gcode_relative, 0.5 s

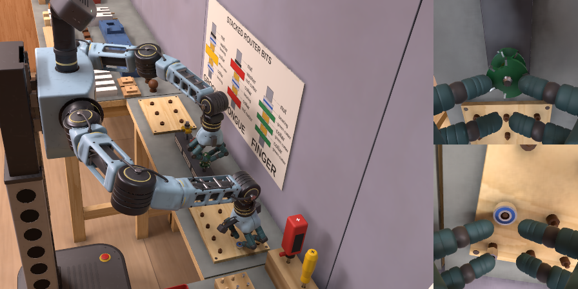R 487 -458 31, 17 6 -98, -32 95 0, 19, tips 19 -17 109, 19 18 109, -19 17 109, -19 -18 109. L 462 -145 93, -3 0 -100, 100 -2 -3, 21, tips 19 18 109, 19 -19 109, -19 -11 104, -19 11 104. Base. Camera 6 -1347 1044, 31 76 -57, 94 -32 9

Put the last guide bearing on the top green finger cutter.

T1 G91 G1 X0.5 Y-0.3 Z-6.0 A0.1 B0.2 C0.0 S18.8
T2 G91 G1 X-6.4 Y3.2 Z-11.8 A0.1 B0.0 C-23.3 S5.9
